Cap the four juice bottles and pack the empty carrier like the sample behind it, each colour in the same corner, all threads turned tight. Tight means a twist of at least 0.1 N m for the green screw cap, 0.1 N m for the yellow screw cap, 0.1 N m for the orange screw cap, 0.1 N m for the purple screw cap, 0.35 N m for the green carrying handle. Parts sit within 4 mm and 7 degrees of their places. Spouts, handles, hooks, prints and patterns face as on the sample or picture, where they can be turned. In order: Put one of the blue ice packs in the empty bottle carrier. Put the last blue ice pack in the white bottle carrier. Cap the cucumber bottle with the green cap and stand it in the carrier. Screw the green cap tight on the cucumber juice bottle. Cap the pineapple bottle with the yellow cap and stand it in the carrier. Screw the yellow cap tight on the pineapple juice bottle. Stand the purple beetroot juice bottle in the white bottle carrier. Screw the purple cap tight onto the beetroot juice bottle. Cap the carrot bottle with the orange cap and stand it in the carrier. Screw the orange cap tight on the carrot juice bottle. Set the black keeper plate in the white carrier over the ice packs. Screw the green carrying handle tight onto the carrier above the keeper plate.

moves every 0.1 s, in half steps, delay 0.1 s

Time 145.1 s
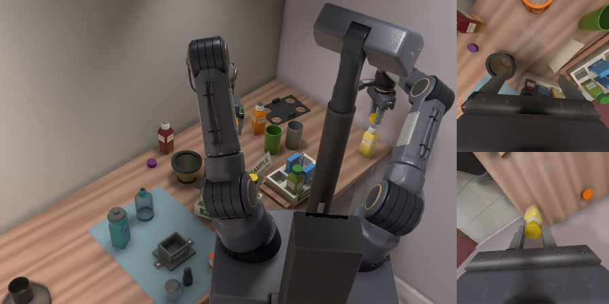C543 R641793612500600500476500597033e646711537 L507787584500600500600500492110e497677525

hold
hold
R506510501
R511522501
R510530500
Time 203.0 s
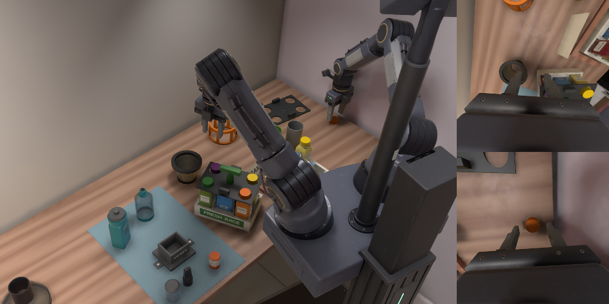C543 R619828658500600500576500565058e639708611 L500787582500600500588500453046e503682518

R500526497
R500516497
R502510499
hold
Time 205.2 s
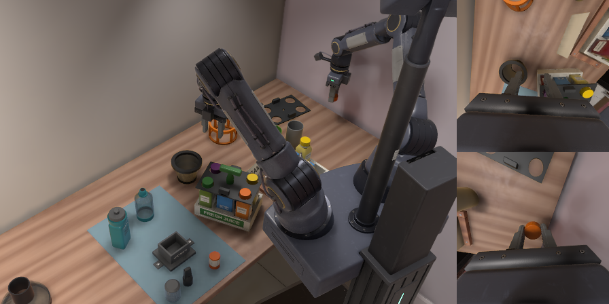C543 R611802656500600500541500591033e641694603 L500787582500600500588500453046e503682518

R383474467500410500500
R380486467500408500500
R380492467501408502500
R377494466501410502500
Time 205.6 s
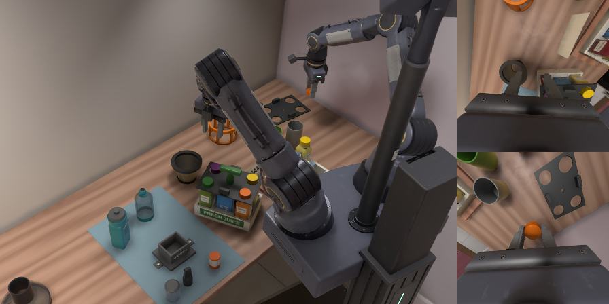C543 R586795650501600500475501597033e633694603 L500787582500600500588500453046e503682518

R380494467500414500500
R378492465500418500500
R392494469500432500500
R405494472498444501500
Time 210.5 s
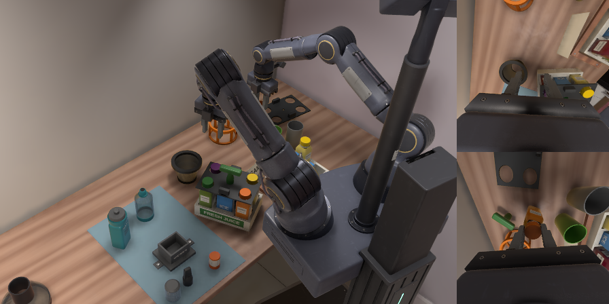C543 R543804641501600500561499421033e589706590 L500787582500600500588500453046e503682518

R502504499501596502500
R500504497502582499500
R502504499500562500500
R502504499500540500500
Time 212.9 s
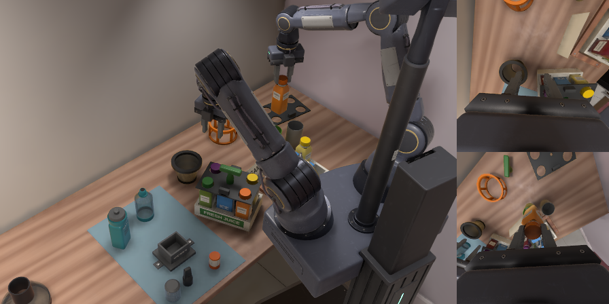C543 R559761620500600500595500532033e618673577 L500787582500600500588500453046e503682518

R541498449500390500500
R541498449499390498500
R538498448499390498500
R538498448500392500500
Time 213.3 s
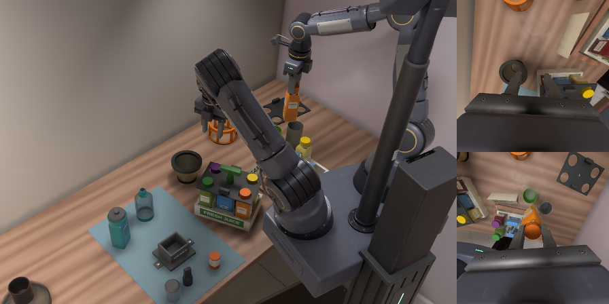C543 R567761609500600500540500592033e630669575 L500787582500600500588500453046e503682518

R539498447500390500500
R541498446499390498500
R542498445499390498500
R542502445500392500500
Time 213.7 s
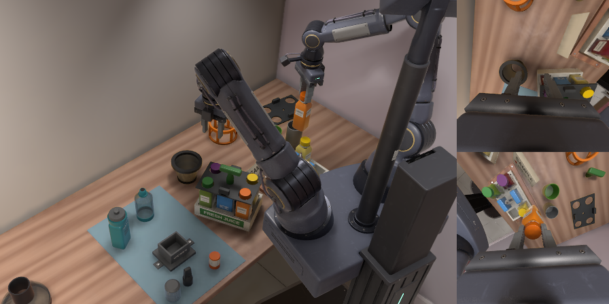C543 R575761597500600500459500591033e641667572 L500787582500600500588500453046e503682518

R544508440500388500500
R544518440499390498500
R542526445499396498500
R536536455498406501500
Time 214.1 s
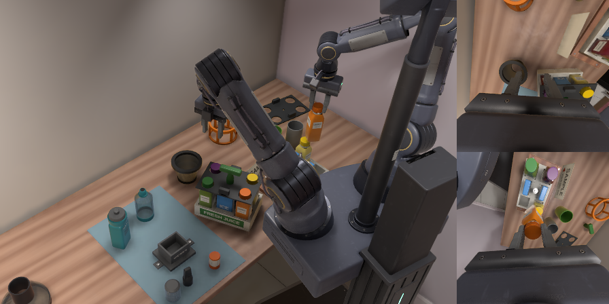C543 R585763585500600501405500531033e650666567 L500787582500600500588500453046e503683518

R526544466498422501500
R513538481500458500500
R505526491500484500500
R502512496
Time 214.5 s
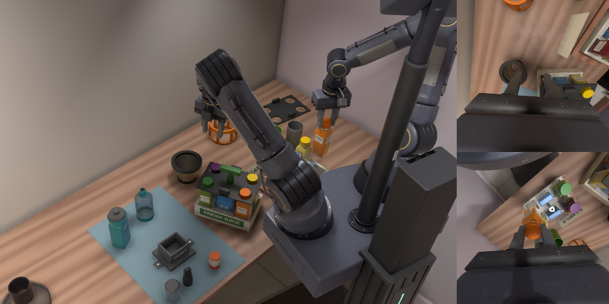C543 R590772578500600500403500476033e652666568 L500787582500600500588500453046e503683518

R502506499
hold
R502498499
hold
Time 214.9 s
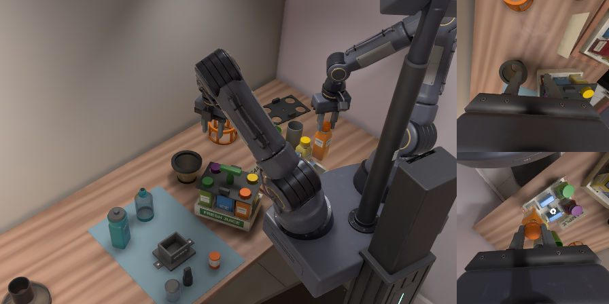C543 R590774577500600500403500475033e651667569 L500787582500600500588500453046e503683518

hold
R502510499500504500500
R502524499500506500500
R502536499500508500500
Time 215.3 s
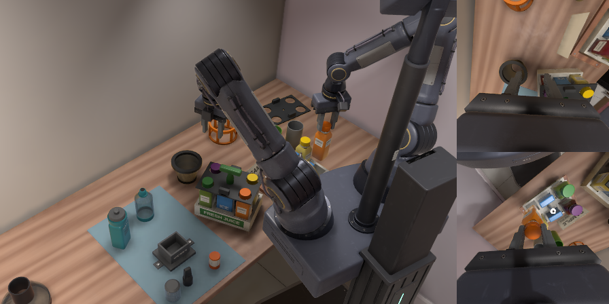C543 R590775577500600500403500476033e650667569 L500787582500600500588500453046e503683518

R500544497500508500500
R502546496500506500500
R503544497
R502534499
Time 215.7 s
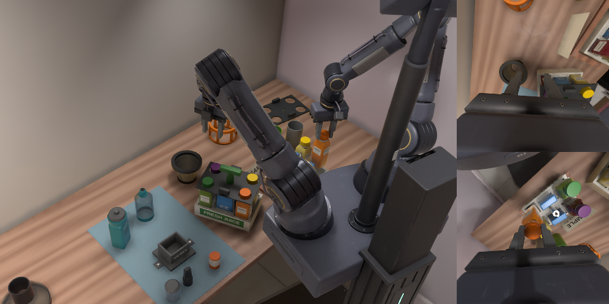C543 R590785577500600499402500481033e644669576 L500787582500600500588500453046e503683518

R502526499
R502522499
R502524499
R500526497
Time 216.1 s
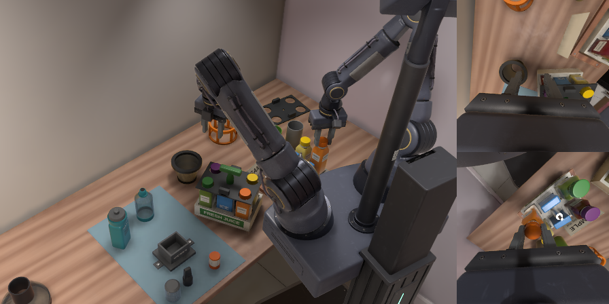C543 R591792577500600499402500482033e639672580 L500787582500600500588500453046e503683518

R500528497
R502528499
R502526499
R502520499
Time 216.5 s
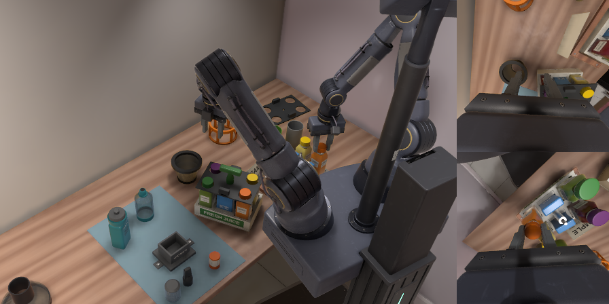C543 R590798577500600499402500482033e633674583 L500787582500600500588500453046e503683518

R502514499
R502510499
R502506499502504499500
R502506499500522500500
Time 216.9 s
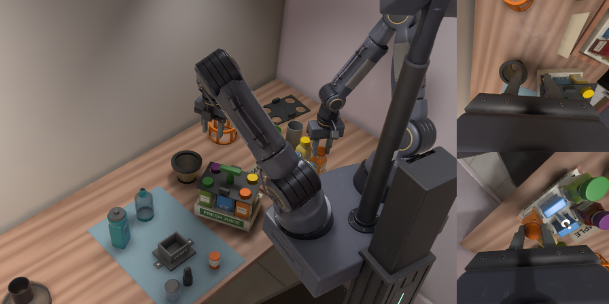C543 R591802577500600500402500482033e630676585 L500787582500600500588500453046e503682518

R500506500500546500500
R500506500500574500500
R502506499500596500500
R502506499500604500500
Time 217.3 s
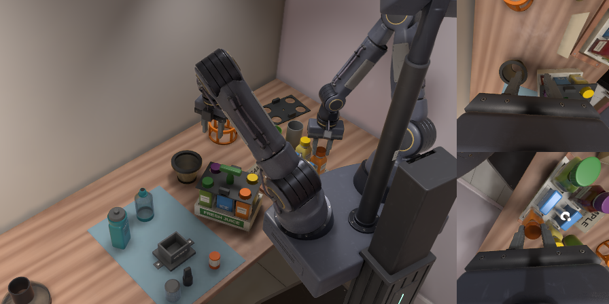C543 R590802577500600500401500515033e628675583 L500787582500600500588500453046e503683518

R502506499500606500500
R502506499500608500500
R502506499500606500500
R502506499500606500500
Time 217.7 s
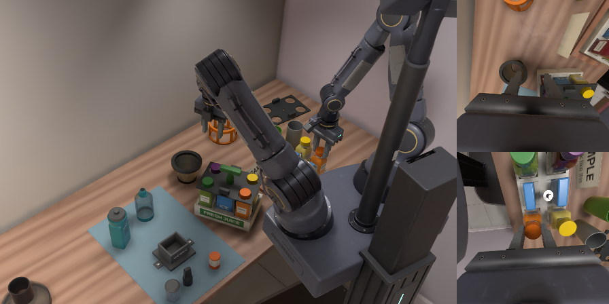C543 R590802577500600500441500581033e623672577 L500787582500600500588500453046e503683518

R502504499500608500500
R502504499500606500500
R503504497500606500500
R503504497500608500500
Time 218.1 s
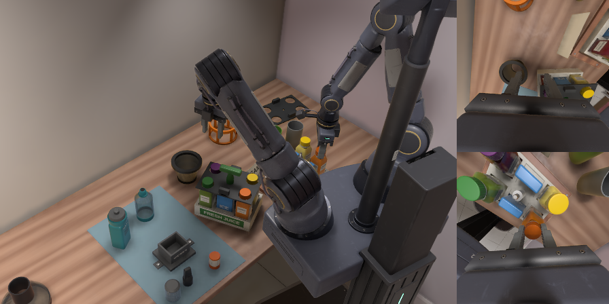C543 R590802577500600500516500599033e617670571 L500787582500600500588500453046e503683518

R503504497500606500500
R502504499498608501500
R503504497498606501500
R502504496500590500500
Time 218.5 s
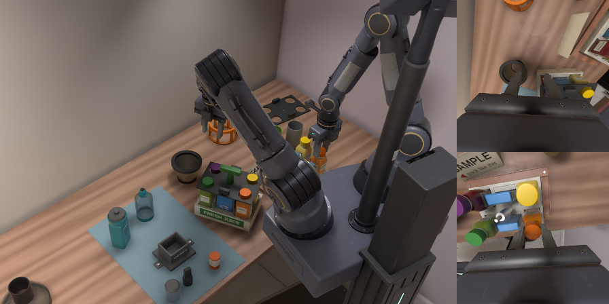C543 R590802577500600500583500556033e612669565 L500787582500600500588500453046e503683518

R500504497500576500500
R500504497500562500500
R500504497498548501500
R502504499498538501500
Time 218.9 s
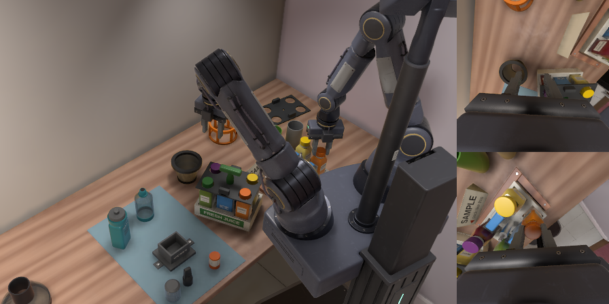C543 R590802577501600500600499502033e608669560 L500787582500600500588500453046e503683518

R502504496500532500500
R502498499500496500500
hold
hold
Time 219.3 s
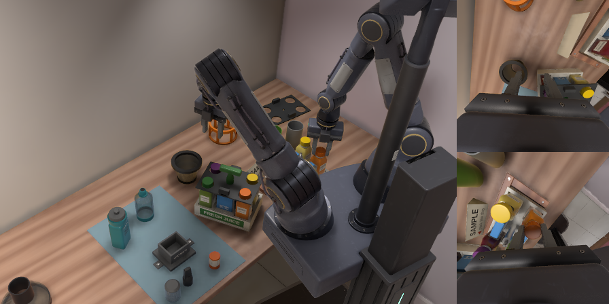C543 R590802577500600500599500488033e607669559 L500787582500600500588500453046e503683518

hold
hold
R502498499501500502513
hold
hold
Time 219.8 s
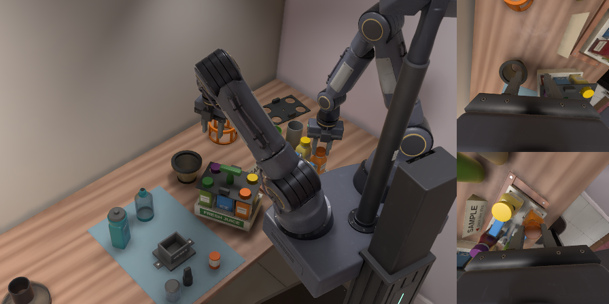C543 R590802578500600500600500491033e608669560 L500787582500600500588500453046e503683518

hold
R502496499
R502494499
R502486499
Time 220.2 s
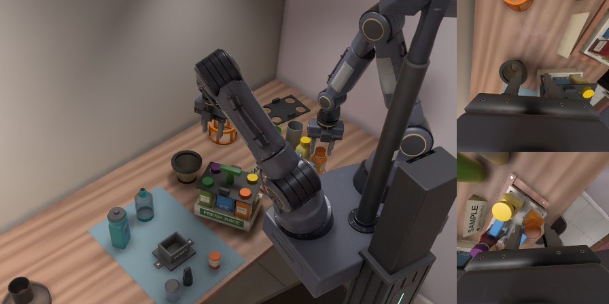C543 R590802578500600500600500491046e608669559 L500787582500600500588500453046e503683518

R501476502
R500456518500502500500
R494442543500506500500
R489460581500516500500
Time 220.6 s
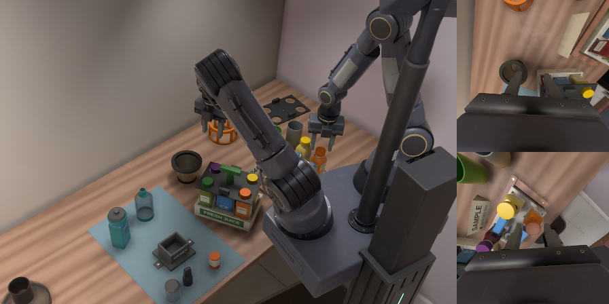C543 R590796579500600500600500490046e613666556 L500787582500600500588500453046e503683518

R484484616500524500500
R483500630500530500500
R483500630500534500500
R484498629500536500500
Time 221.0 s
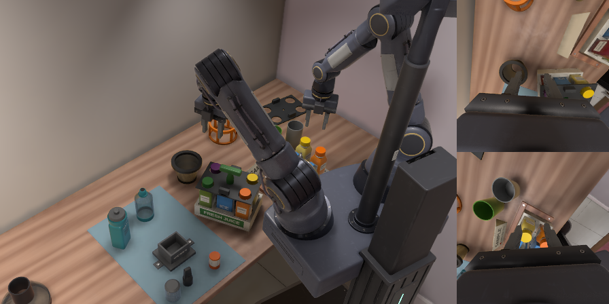C543 R587791602500600500597500474046e613669564 L500787582500600500588500453046e503683518

R483498630501538502500
R483500630501538502500
R483502630503538500500
R481514632503538500500
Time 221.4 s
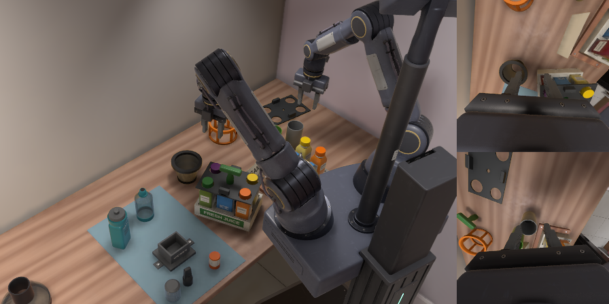C543 R583791631500600499585500448046e606679578 L500787582500600501588500453046e503682518

R481530622501536502500
R486562602501534502500
R488590577501532502500
R492598548503526500500
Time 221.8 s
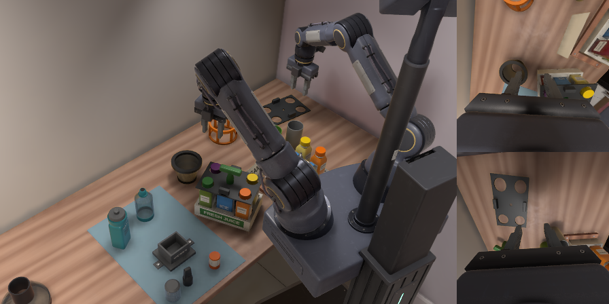C543 R579798658500600500568499426046e599699594 L500787582500600500588500453046e503682518

R498586520503518500500
R498558504501510502500
R499538498
R499518498
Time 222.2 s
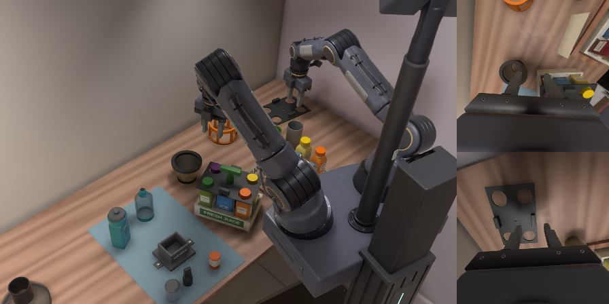C543 R579817664500600499556499417046e597715601 L500787582500600500588500453046e503682518

hold
R502500499
hold
hold
R502514496500500500488
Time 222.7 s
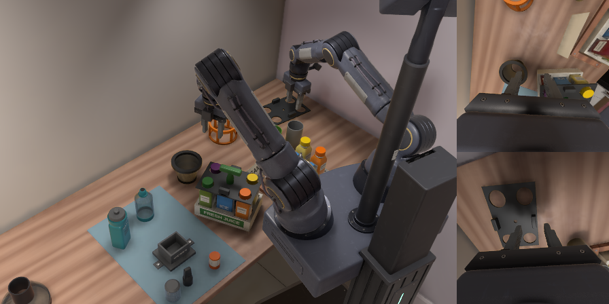C543 R578820665500600500556500417046e597717602 L500787582500600500588500453046e503682518

R501530494
R501540494
R502540496
R500538497
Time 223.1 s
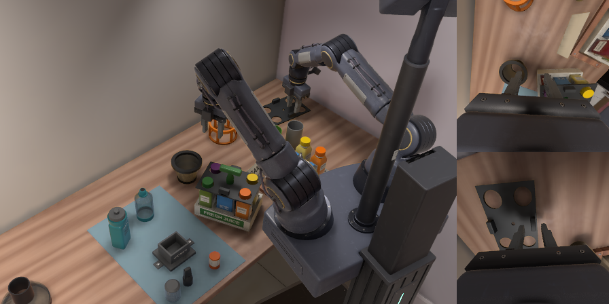C543 R578825664500600500556500417034e596720603 L500787582500600500588500453046e503682518

R500530497
R502520499
R502510499
hold
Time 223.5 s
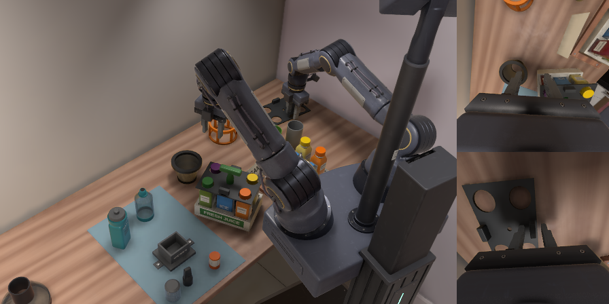C543 R578832664500600500556500417034e596725604 L500787582500600500588500453046e503682518

hold
hold
R502498499500500500466
hold
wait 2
